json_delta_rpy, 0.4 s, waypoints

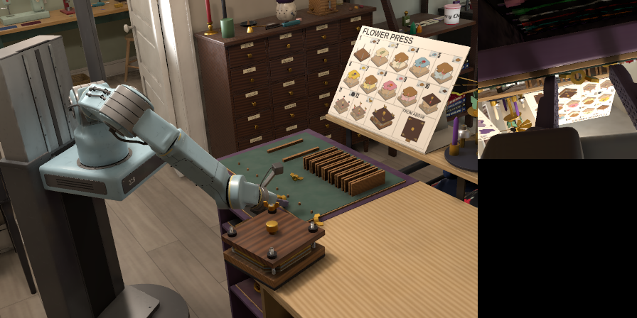R 621 22 21, 38 76 -53, -90 44 0, 52. Base. Camera 1143 -1206 788, -42 80 -42, 90 42 -10

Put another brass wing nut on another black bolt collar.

{"arm": {"position": {"x": -0.4, "y": 1.1, "z": -2.0}, "grip": 0.46}, "base": {"forward": 0.1, "left": 0.1, "turn_left": 0.0}}
